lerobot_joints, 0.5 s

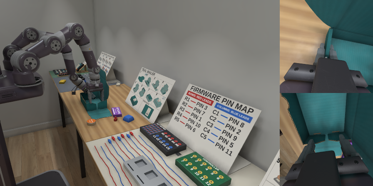R joints -12 63 -9 106 0 19 -70, 466 -101 875, 0 0 -100, 99 -14 0, 76. L joints -10 48 44 80 -2 -29 1, 534 99 830, 59 -12 -80, -20 -98 1, 15. Torso joints 781. Base. Camera -109 -1305 1396, 59 73 -34, 78 -62 1
{"right_j1.pos": -12.3, "right_j2.pos": 63.0, "right_j3.pos": -9.0, "right_j4.pos": 106.3, "right_j5.pos": 0.1, "right_j6.pos": 19.4, "right_j7.pos": -69.9, "right_grip.pos": 81, "left_j1.pos": -10.2, "left_j2.pos": 47.6, "left_j3.pos": 44.4, "left_j4.pos": 80.1, "left_j5.pos": -2.0, "left_j6.pos": -29.4, "left_j7.pos": 1.2, "left_grip.pos": 16, "t1.pos": 781.5, "forward.pos": 0.0, "left.pos": 0.0, "turn_left.pos": 0.0}

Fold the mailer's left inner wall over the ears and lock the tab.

{"right_j1.pos": -12.4, "right_j2.pos": 63.6, "right_j3.pos": -8.7, "right_j4.pos": 106.3, "right_j5.pos": -0.1, "right_j6.pos": 18.6, "right_j7.pos": -69.6, "right_grip.pos": 81, "left_j1.pos": -10.2, "left_j2.pos": 48.4, "left_j3.pos": 44.3, "left_j4.pos": 79.4, "left_j5.pos": -1.4, "left_j6.pos": -29.7, "left_j7.pos": 0.3, "left_grip.pos": 31, "t1.pos": 781.0, "forward.pos": 0.1, "left.pos": 0.0, "turn_left.pos": 0.0}
